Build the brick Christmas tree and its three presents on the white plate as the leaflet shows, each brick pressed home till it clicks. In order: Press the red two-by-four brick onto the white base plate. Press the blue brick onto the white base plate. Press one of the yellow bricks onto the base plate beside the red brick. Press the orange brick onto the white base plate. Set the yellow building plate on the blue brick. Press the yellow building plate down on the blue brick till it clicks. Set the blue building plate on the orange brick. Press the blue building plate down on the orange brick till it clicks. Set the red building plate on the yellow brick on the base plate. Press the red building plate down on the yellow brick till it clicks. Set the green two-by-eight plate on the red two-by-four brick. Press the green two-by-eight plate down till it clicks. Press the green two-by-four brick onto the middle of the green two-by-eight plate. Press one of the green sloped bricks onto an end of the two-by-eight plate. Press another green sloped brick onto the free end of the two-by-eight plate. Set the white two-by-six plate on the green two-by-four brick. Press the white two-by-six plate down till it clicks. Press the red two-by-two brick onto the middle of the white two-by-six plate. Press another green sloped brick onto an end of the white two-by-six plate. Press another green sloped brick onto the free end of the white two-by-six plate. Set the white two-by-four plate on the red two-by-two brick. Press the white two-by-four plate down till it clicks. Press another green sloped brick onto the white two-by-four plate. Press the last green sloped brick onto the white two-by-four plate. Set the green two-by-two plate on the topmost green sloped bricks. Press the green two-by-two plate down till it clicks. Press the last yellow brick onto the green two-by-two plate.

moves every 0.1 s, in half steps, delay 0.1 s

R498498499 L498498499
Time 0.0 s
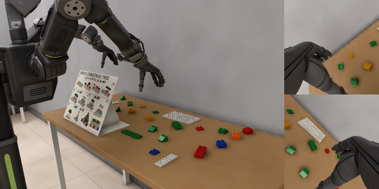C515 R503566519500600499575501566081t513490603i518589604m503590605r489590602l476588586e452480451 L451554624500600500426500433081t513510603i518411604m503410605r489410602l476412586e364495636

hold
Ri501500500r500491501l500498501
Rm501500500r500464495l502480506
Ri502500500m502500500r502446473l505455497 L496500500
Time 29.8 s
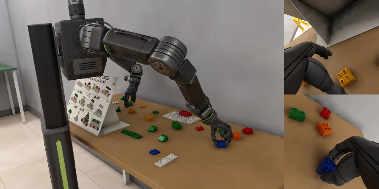C515 R570624499500600499599500511026t512517605i519556606m506556605r492535548l482535543e516527452 L475613627500600500543500590080t513508604i520417605m505414605r492467557l482467551e431528670

R498464500 Lt500488501m500512500
R498452506 Lt500495500i500504500m500505500
R500458544500496500500 Lt500495500i500502500m500504500
R499472586500492500500e532496542 Lt500496500r500500499
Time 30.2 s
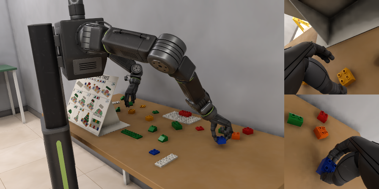C515 R570618500500600499599500511026t512517605i519556606m506556605r492535548l482535543e516524450 L475613627500600500543500590060t513498605i520426606m505424605r492467556l482467550e431528670

R493484632500484500500e548504571 Lt500488500i500506500m500506500r500500498l500500498
R479492659500478500500e553512589 Lt500498500i500501500m500501500r500500499l500499500
R460492672500472500500e551516597 Lt500502500i500499500l500500501
R446492675502468500500e546518603 Ll500500501
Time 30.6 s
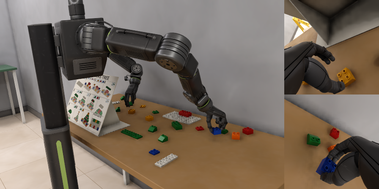C515 R568617522500600499598500521026t512517605i519556606m506556605r492535548l482535543e523526462 L475613628500600500543500590052t513492605i520428606m505427605r492467555l482467550e431528670

R434492675502464500500e540518604 Lt500503500
R426492672502464500500e534518606
R419492668500464500500e528518610
R411494663500466500500e522520617
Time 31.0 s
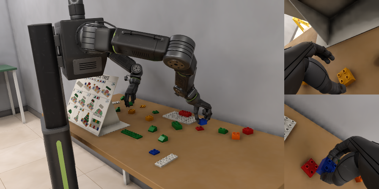C515 R558616550500600500592500539026t512517605i519556606m506556605r492535548l482535543e529528478 L474613627500600500543500590056t513495605i520427606m505426605r492467555l482467550e431528670

R405496661500468500500e515520621
R399496659502470500500e507522627
R393498654502474500500e497526628
R391500650502476500500e487528629
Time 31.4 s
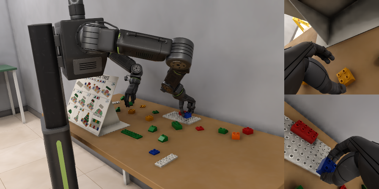C515 R543615575500600500584500554026t512517605i519556606m506556605r492535548l482535543e531532498 L474613628500600500543500590056t513495605i520427606m505426605r492467555l482467550e431528670

R394504638502480500500e479528625
R401510623502484500500e472530615
R416518598
R432526574502494500500
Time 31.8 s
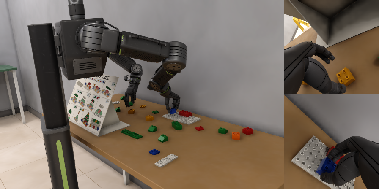C515 R528617595500600500579500561026t512517605i519556606m506556605r492535548l482535543e527536516 L474613628500600500543500590056t513495605i520427606m505426605r492467555l482467550e431528670

R455522546
hold
hold
hold
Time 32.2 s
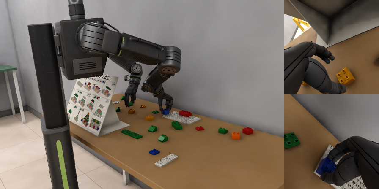C515 R523620601500600500578500562026t512517605i519556606m506556605r492535548l482535543e524540522 L474613628500600500543500590056t513495605i520427606m505426605r492467555l482467550e431528670

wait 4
R500500496
hold
hold
hold
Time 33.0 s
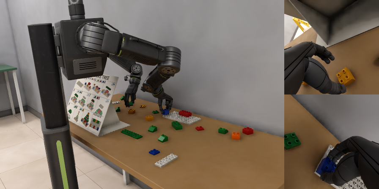C515 R523620601500600500578500562026t512517605i519556606m506556605r492535548l482535543e524540522 L474613628500600500543500590056t513495605i520427606m505426605r492467555l482467550e431528670

hold
R500502498498500498500
R504508498
R506510498
R506510498
R506508498
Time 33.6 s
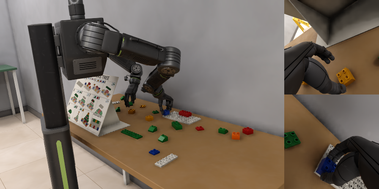C515 R524621601500600499578500562026t512517605i519556606m506556605r492535548l482535543e524541522 L474613628500600500543500590056t513495605i520427606m505426605r492467555l482467550e431528670

R504506498
R502504498
R500504498
hold
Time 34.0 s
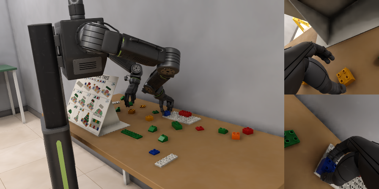C515 R524622601500600499578500562026t512517605i519555605m506555605r492535548l482535543e523541522 L474613628500600500543500590056t513495605i520427606m505426605r492467555l482467550e431528670

R500504498
hold
hold
R500506498t504533487i499483494m499484493r500501499l500501499
R500510498t504535486
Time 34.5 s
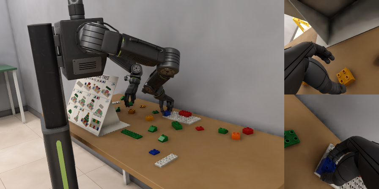C515 R524622601500600499578500562026t512517605i520555605m506555605r492535548l482535543e523541523 L474613628500600500543500590056t513495605i520427606m505426605r492467555l482467550e431528670

R500512498
R500514498i497483494
R500516496
R500516498
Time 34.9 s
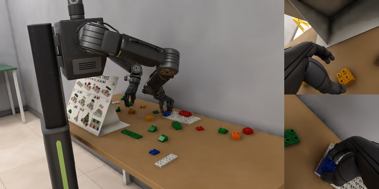C515 R524623601501600499578500562025t513517604i521555605m506555605r492536547l481536542e523542523 L474613628500600500543500590056t513495605i520427606m505426605r492467555l482467550e431528670

R500516498
hold
hold
hold
R498510498t502519496i498491498m499492497 L504520498t500496500i500504500m500505500
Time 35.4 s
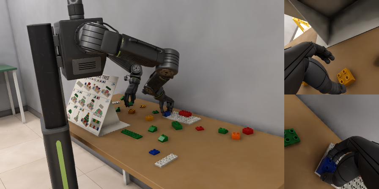C515 R524623601500600500578500562025t512517604i521554605m506555605r492536547l481536542e523542523 L474613627500600500543500590056t513495605i520427606m505426605r492467555l482467550e431528670

R498506498t500501500i500500501m500500501 L506540498
R498500496t500499500i500501500m500501500 L506552498500502502500m500505500
R498496496t500499500i500502500m500502500 L502552496t500496500i500504500m500505500
R498488496t500499500i500503500m500502500e506486502 L500542496i500504500m500505500
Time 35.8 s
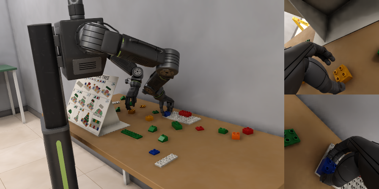C515 R525623601500600499578500562030t512514604i521556606m506556605r492536547l481536542e523542522 L475620628499600500543500590047t513491605i520431606m505432605r492467555l482467550e434532668

R498478496t500498500i500503500m500503500 L498532496500500500500t500496500i500505500m500505500e514512493
R498464496t500494500i500509500m500508500r500500502l500499503 Lt500496500i500505500m500505500
R498450496t500491500i500514500m500513500r500499503 Lt500496500i500505500m500505500
R504424492500504500500i499514500m500514500r500499506l500499503 Lt500496500i500506500m500505500
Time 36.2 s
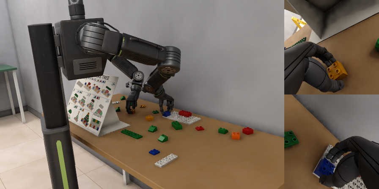C515 R524619601501600500578500562043t512509605i521565606m506564605r492535549l481535545e524539522 L475624627499600500543501590036t513486605i520437606m505438605r492467555l482467550e436533667

R511396485500512500500r500499505l501499504e525442483 Lt500495500i500506500m500505500
R526376465500522500500e532426466 Lt500495500i500506500m500505500
R543368446500532502500t501500500l500500502e533422452 Lt500498500i500506500m500505500
R565380419498542502500r500500502l500500501e534406438 Lt500494499i500503499m500502499
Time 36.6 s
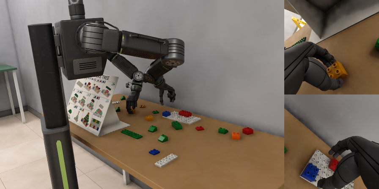C515 R528602597500600500584500555056t512504605i520573606m506574605r492534553l482534548e529529517 L475624627499600500543501590029t513484605i520443606m505443606r492467555l482467550e436533667

R584396398498548502500l500500501e530386432 Lt501484496i499507498m500506497r500499498l500500498
R597420381498554500500e522392429 Lt502474492i499510496m499509495r500500497
R605442372498558500500e514404423 Lt502473491i499512496m499511495l501500498
R610460366500560500500e507432418 Li499514496m499513496r500500498l501499498e502500498
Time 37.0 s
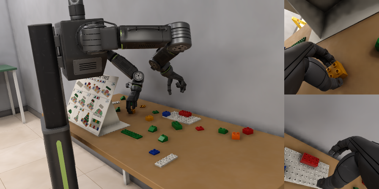C515 R541588581500600500595500531056t513505605i520573606m506574605r492534555l482534549e533513506 L475624627499600500543501590026t513481604i520443605m505443605r492467553l482467548e436533667

R614476362500562500500l500499501e503460416 Lr500500498
R614490360500562500500e499484416 Lm500513495r500500498l500500498
R614498358500560500500e495492416 Lr500500498l500500498
R612508358500554500500l501500500
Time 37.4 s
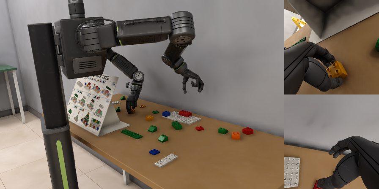C515 R559586560499600500600501499056t513505605i520573606m506574605r492534555l482533550e533508492 L475624627499600500543501590026t513482604i521443605m505443605r492467550l482467546e436533667

R610514358500550500500 Lt503474492r500499498l500500498
R606520358498542500500
R604528358498536500500
R600540359498530500500
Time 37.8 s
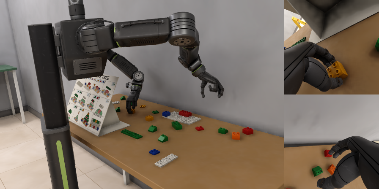C515 R576589539499600500597501475056t513505605i520573606m506574605r492534555l482533550e531510480 L475624627499600500543501590026t513482604i521444605m506443605r492466548l482467544e435533667

R594554363500524498500 Lr499499499l500499499
R575578382500518498500
R555600405500512498500e494554494
R532606438e501558516
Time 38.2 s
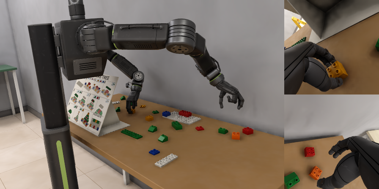C515 R589599520498600500593502464056t513505605i520573606m506574605r492534555l482533550e529517474 L475624627499600500543501590026t513482604i521444605m506443605r491465548l482466543e435533667

R516598465500504498500e503552526
R505568486
R498538496 L498500500
R498514500
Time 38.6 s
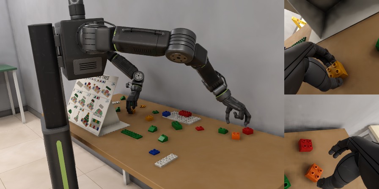C515 R591612515499600500592501462056t513505605i520573606m506574605r492534555l482533550e530523477 L475624627499600500543501590026t513482604i521444605m506443605r491465548l482466543e435533667

hold
hold
hold
Lt504474491i497514495r500499499l500499500
hold
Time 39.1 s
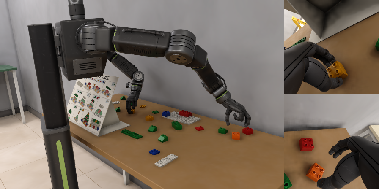C515 R591613515499600500593501462056t513505605i520573606m506574605r492534555l482533550e530524477 L475624627499600500543501590026t513482604i521444605m506443605r491465548l482466543e435533667

hold
L498500500
hold
hold
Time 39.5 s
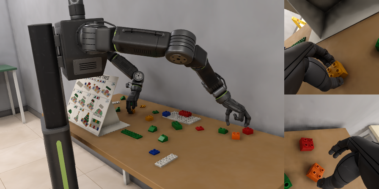C515 R591613515499600500593501462056t513505605i520573606m506574605r492534555l482533550e530524477 L475624627499600500543501590026t515482604i519443605m505444605r491464547l481465543e435534667

L498490500
L498480500
L498462500t501474492i499514496
L498444500500498500500
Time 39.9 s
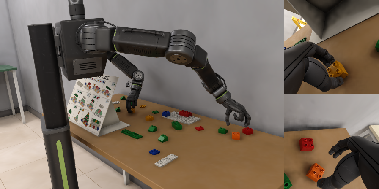C515 R591613515499600500593501462056t513505605i520573606m506574605r492534555l482533550e530524477 L475622627499600500543501590026t515482604i519443605m505444605r491464547l481465543e435532668

L502414498500490500500
L508386494500478500500e459444520
L525362485500462500500e461438518
L546354470500446500500
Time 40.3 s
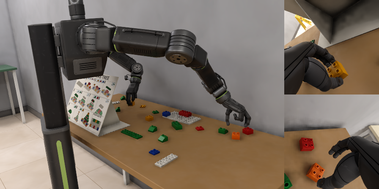C515 R591613515499600500593501462056t513505605i520573606m506574605r492534555l482533550e530524477 L477607627500600500535500594026t514482604i520443605m505444605r491464547l481465543e429525671

L581376448500434500500
R498500500 L610406428498428500500
L633442411498426500500
L646466400498426500500e608494474
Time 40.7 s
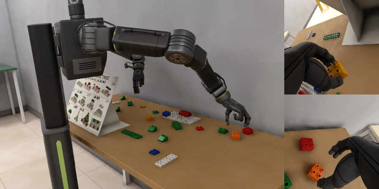C515 R591613515499600500593501462056t513505605i520573606m506574605r492534555l482533550e530524477 L491590618499600501499499600026t514482604i520443605m505444605r491464547l481465543e432520671

L650484394498428498500e626492461
L650492390498432498500
L646504388498440496500
L640520388498448496500
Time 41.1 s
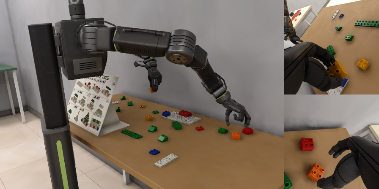C515 R591613515499600500593501462056t513505605i520573606m506574605r492534555l482533550e530524477 L515589602498600501464499593026t514482604i520443605m505444605r491464547l481465543e452519664

L624556397498454496500e627522411
L603592412500460496500
L574614436500468496500
L546622459500476496500t500474492m499512496
